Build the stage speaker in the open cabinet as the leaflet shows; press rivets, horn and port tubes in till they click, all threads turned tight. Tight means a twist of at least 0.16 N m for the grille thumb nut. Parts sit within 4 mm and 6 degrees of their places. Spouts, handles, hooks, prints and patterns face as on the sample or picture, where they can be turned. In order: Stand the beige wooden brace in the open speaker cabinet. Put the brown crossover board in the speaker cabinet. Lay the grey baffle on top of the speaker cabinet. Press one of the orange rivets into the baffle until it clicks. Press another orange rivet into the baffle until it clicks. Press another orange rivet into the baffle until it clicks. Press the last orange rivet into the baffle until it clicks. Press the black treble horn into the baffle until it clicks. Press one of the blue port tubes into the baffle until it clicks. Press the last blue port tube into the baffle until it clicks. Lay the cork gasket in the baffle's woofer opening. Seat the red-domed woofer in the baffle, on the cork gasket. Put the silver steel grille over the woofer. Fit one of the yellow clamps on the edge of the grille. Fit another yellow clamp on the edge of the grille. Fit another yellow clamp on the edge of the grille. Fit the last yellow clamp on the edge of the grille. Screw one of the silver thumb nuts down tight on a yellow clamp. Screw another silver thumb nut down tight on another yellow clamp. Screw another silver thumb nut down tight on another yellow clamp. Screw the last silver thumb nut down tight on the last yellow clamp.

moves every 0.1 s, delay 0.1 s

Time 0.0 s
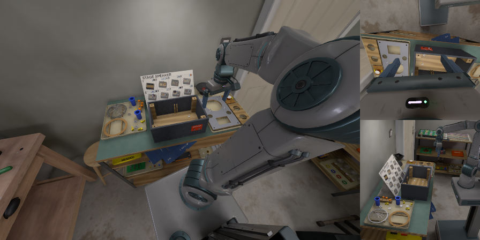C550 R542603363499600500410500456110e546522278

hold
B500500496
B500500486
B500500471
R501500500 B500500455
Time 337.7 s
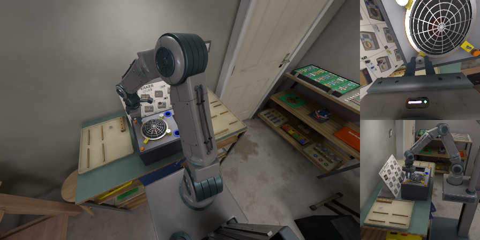C550 R441639361500600500506500400023e500531319

R501501500501560501500
R501500500501559501500
R501500500501559501500
R501500500500560500500
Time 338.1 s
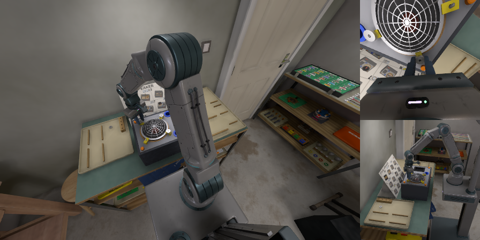C550 R441639361499600500430500428023e497530315

R501500500500560500500
R501500500500559500500
R501500500500559501500
R501500500500559501500e496499495
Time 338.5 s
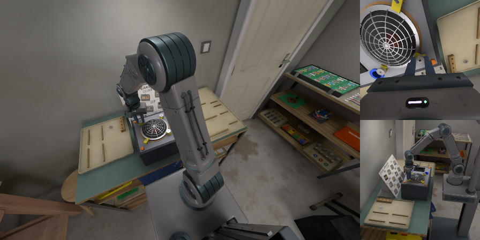C550 R441639361499600500400499504023e493529311

R501500500500559501500
R501500500500559501500
R501500500500559501500
R501499500500559501500
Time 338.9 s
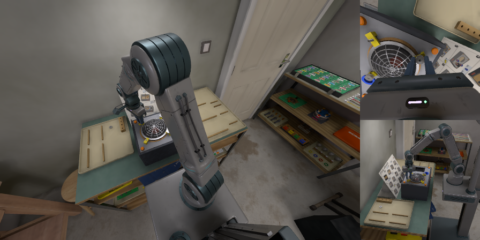C550 R441639361499600500435500576023e491529309

R501499500500559501500
R501499500500559501500
R501499500500558501500
R502499500501558501500
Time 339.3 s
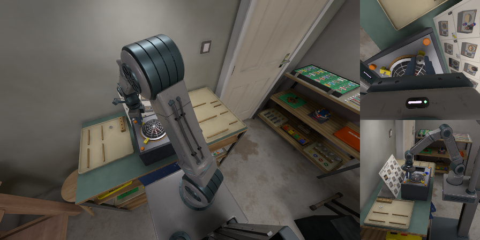C550 R441639361499600499512501599023e488530306

R502499500501555501500
R502499500500536501500
R502499500500515500500
hold
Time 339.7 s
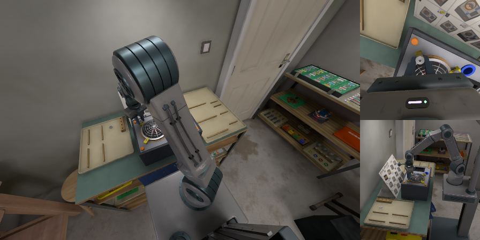C550 R441639361498600500560501580023e486530304

hold
R501499500500477500510
R501499500500453499507
R501499500501441499500
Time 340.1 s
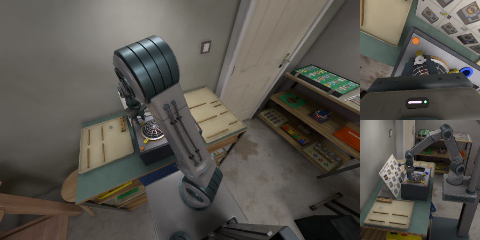C550 R441639361498600500534501594030e487529305

R500500500501441500500
R500500500500441500500
R500500500500441499500
R500500500500441499500
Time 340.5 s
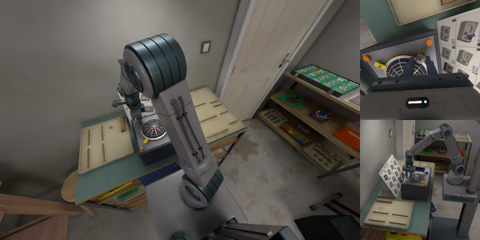C550 R441639361499600500454499589030e490529308

R500500500500441500500
R500500500500441500500
R500500500500441500500
R500500500500442499500
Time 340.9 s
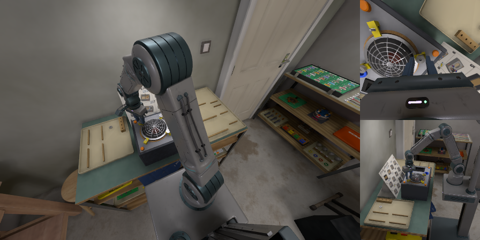C550 R441639361499600500403499525030e493529311

R500500500500442499500
R500500500501441500500
R500500500500441500500
R500500500500441499500e510501510
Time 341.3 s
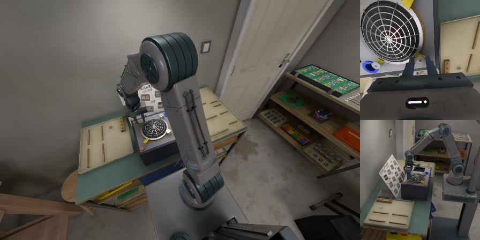C550 R441639361499600500416499446030e496530314

R500500501500441499500
R500500501500441500500
R500500500500442500500
R500501499501442500500
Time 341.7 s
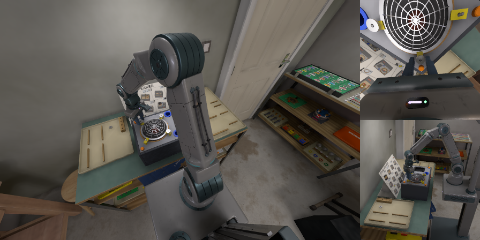C550 R441639361499600501483500401030e500530318

R500501500501441500500
R500500500500441499500
R500500500500441499500
R500500500500441500500
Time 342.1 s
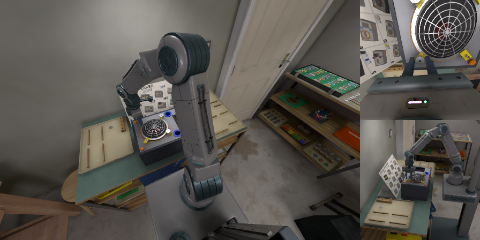C550 R441639361499600501561501421030e503531322

R500500500500441500500
R500500500501442500500
R499500500501442500500e514507516
R500500500500441499500
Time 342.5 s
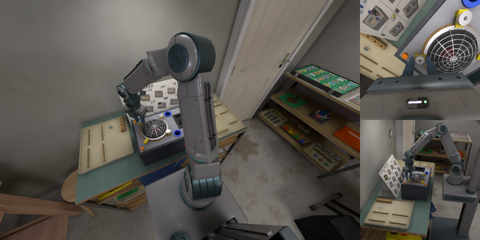C550 R441639361498600501600502491030e509534327

R500500500500441499500
R500501500500442500500
R500500499500445500500
R501500500500464500500
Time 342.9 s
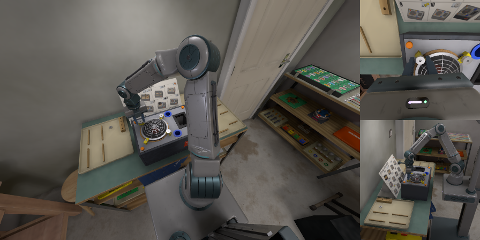C550 R441639361498600500575501566030e514538335

hold
R499500500500498500500
hold
R500500500500504500494
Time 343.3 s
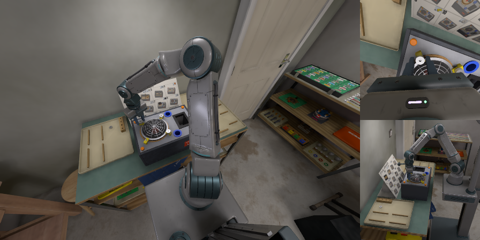C550 R441639361498600500566501576030e515539336

R501500500500523500500
R500500499500544500494
R500500500500556501500
R500500500500559501500
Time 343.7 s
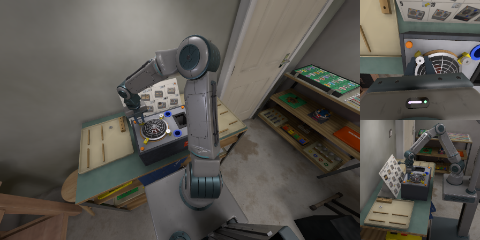C550 R441639361498600501594501534023e511536331

R500499500500559501500
R500499500500559501494
R500499500500559501500
R500499500500559501500
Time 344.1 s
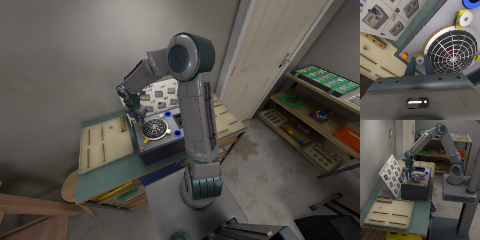C550 R441640361499600501588501453022e506532325

R500499500500559501500
R500499500500559501500
R500499500500559501500
R500499500500559501500
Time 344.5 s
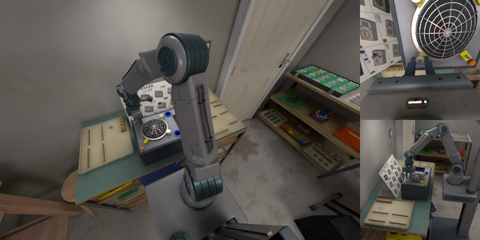C550 R441640361500600501525501403022e501531320

R500499500500559501500
R500499500501558501500
R500499500501558501500
R500499500501559501500
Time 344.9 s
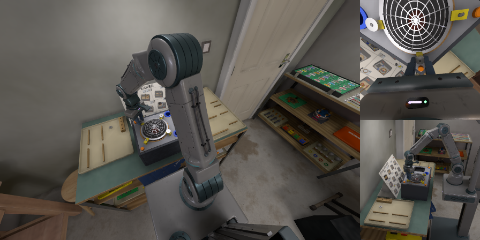C550 R441640361500600500446500416022e497530316

R500499500500559501500
R501499500500559501500
R501499500501559501500
R500499500501559501500
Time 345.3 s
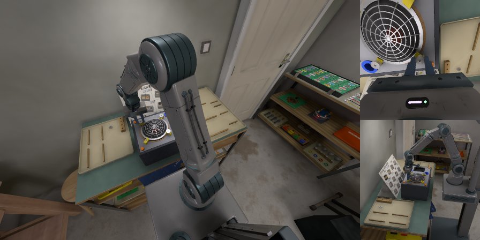C550 R441640361500600500401500483022e494530313

R500499500501558501500
R500499500500558501500
R500499500501559501500
R500498500501559501500e497499493
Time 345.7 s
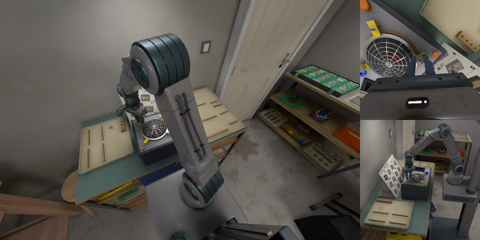C550 R441640361500600499421500561022e490530310

R500498500501559501500
R500498500501559501500
R500498500501559501500
R500498500501559501500
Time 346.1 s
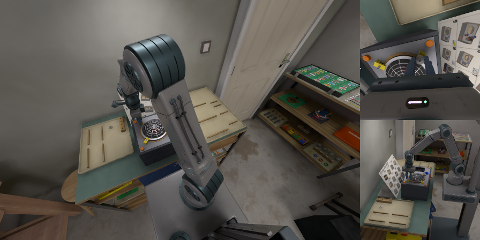C550 R441640361499600499492501600022e488530307

R500498500501558501500
R500498500501555501500
R500498500501536501500
hold
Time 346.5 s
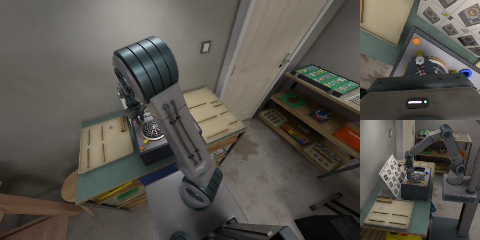C550 R441640361498600500559501581022e485530304

R500498500501502500500
hold
hold
R501498500501477500510
R501498500501454500507
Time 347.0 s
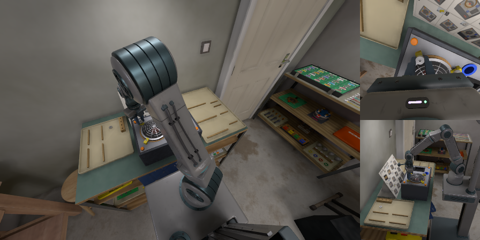C550 R441640361498600500552501585032e486530304

R501499500501442500500
R500500500501441500500
R500500500500441499500
R500500500500441499500
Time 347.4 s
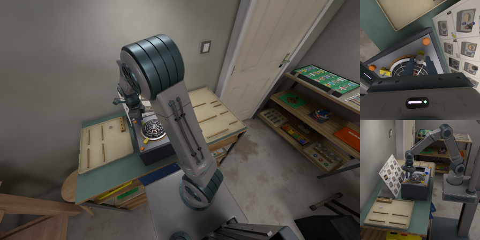C550 R441639361498600500473500596029e489529307

R500501500500441500500
R500501500500442500500
R501500500500442500500
R500500500500441499500
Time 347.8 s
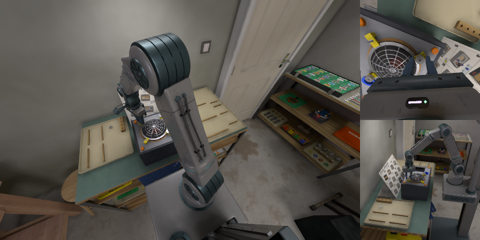C550 R441639361499600500411499545029e492529310

R500500500501441499500
R500500500500441500500
R501500500500441500500
R501500501500441499500
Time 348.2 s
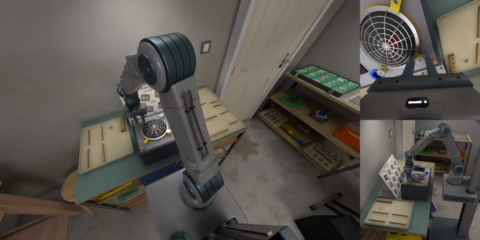C550 R441639361499600500407499464029e495530313

R500500500501442499500
R499500500500442500500
R500500500500441500500e511502511
R500500500500441499500
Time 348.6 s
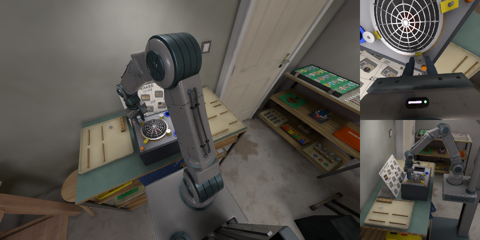C550 R441639361499600501463500407029e498530317

R500500500500441499500
R500500500500441500500
R500500500500442500500
R500500500501442500500
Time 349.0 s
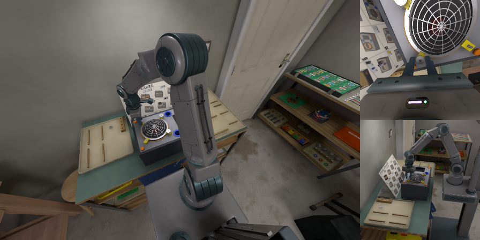C550 R441639361499600501543501410029e502531321

R500500500501441500500
R500500500500441500500
R500500500500441499500
R500500500500441499500
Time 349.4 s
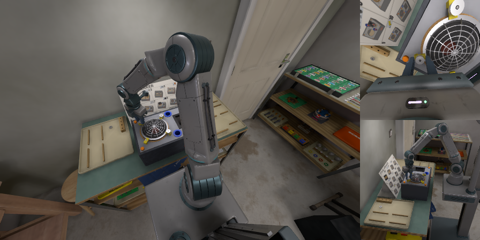C550 R441639361498600501596502471029e507533326

R500500500501441500500e515508517
R500500500500442500500
R500501500500442500500
R500501500500445500500
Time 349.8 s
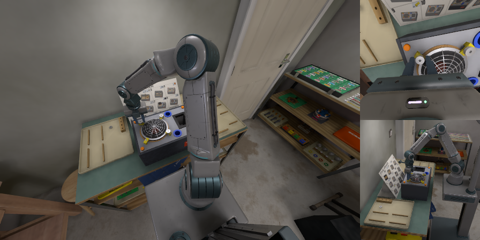C550 R441640361498600500586501551029e513537333

R500500500500464500500
hold
R499500499500498500500
R500500499
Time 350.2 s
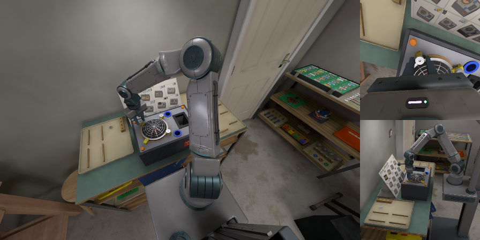C550 R441640361498600500566501575029e515539336

R501500500500504500494
R501500500500523500500
R500500500500544500494
R500500500500556500500
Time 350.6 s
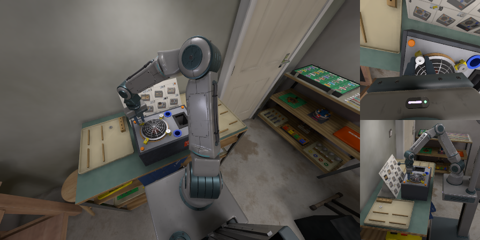C550 R441640361498600500585501552023e513537333

R500500500500559500494
R500500500500559501500
R500500500500559501500
R500500500500559501500
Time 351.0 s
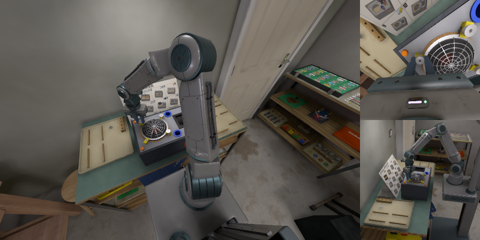C550 R441640361499600501596501473023e507533326

R500499500500559501500
R500499500500559501500
R500499500500559501500
R500499500500559501500
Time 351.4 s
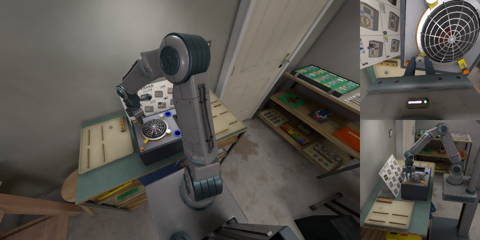C550 R441640361500600501544501410023e502531321

R500499500500558501500
R500499500500558501500
R500499500501559501500
R500499500501559501500
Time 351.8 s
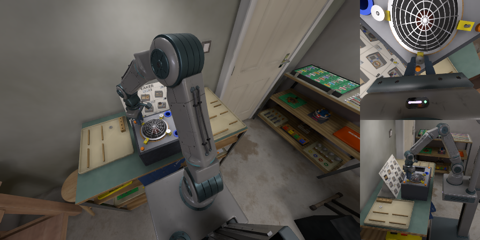C550 R441640361500600500464500407023e498530317

R500499500501559501500
R500499500500559501500
R500499500500559501500
R500499500500558501500
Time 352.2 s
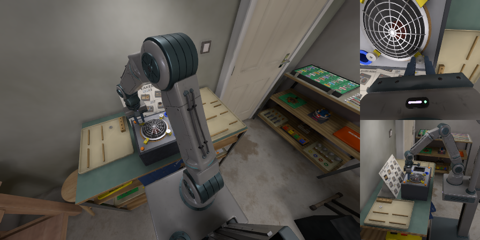C550 R441640361500600500407500463023e494530313

R500499500500558501500
R500499500500559501500
R500499500500559501500
R500499500500559501500
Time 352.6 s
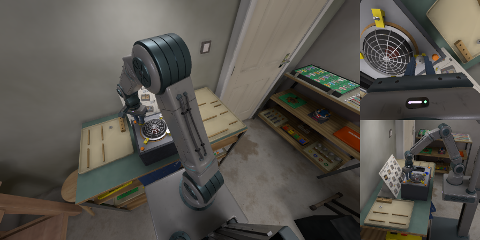C550 R441640361500600499410500544023e491530310

R501499500501559501500
R501499500501559501500e497499493
R501499500501559501500
R501498500501559501500
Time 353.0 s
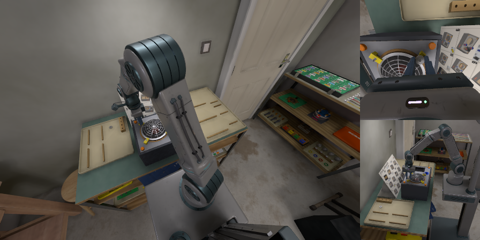C550 R441640361499600499471501596023e489530308

R501498500501559501500
R501498500501558501500
R501498500501554501500
R501498500501536500500
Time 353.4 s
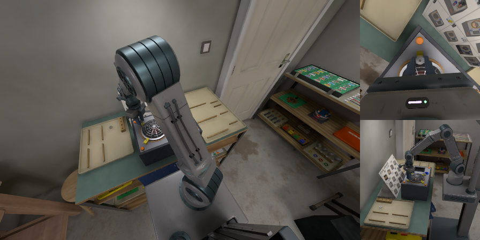C550 R441640361498600500549501587023e486530304

hold
hold
R501498500501500500500
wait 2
R501498500501477500510
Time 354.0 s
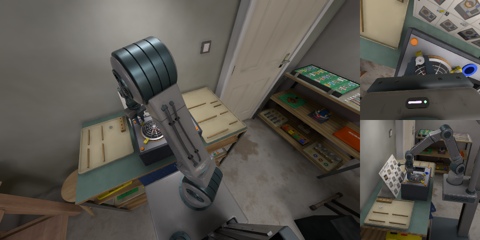C550 R441640361498600500561501580023e485530304

R501498500501454500507
R501498500501442499500
R500500500501441499500
R499501500500441499500
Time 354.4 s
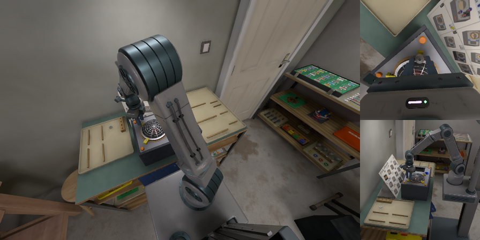C550 R441640361499600500493500600030e488529306

R500500500500441500500
R500500500500441500500
R500500500500441500500
R500500500500441499500
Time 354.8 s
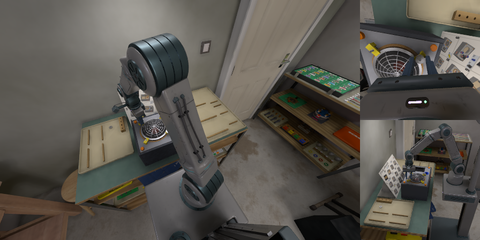C550 R441640361499600500422499562030e491529310

R500500500500441499500
R500500500500442500500
R500500500500442500500
R501500500500441500500
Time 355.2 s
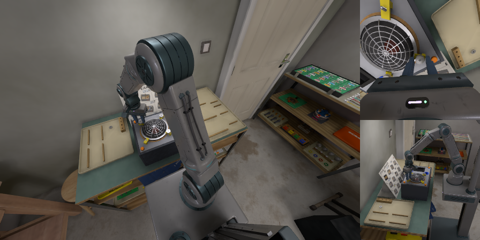C550 R441640361499600500401499485030e494530313

R501500500501441499500
R500500500501441499500
R500500500500441500500
R500500500500441500500e511502512
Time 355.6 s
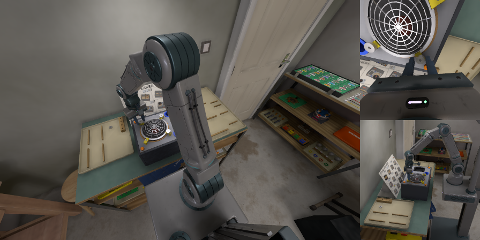C550 R441640361499600501445500417030e497530316

R501501500500442499500
R500500500500442499500
R499500500500441500500
R500500500500441500500
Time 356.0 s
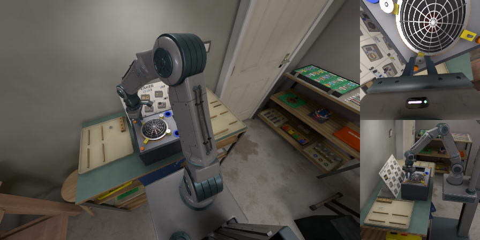C550 R441640361499600501524501403030e502531320

R501500500500441500500
R500500500501441499500
R499500500501442500500
R500500500500442500500
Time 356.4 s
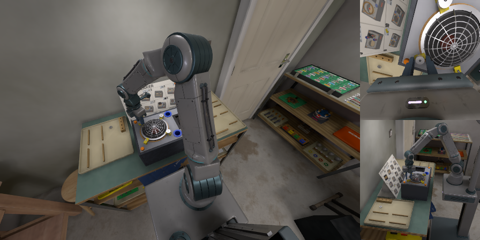C550 R441640361499600501588502452030e506532324

R500501500500441500500
R500500500500441499500
R500500499501441499500
R500500500501441500500e516512519
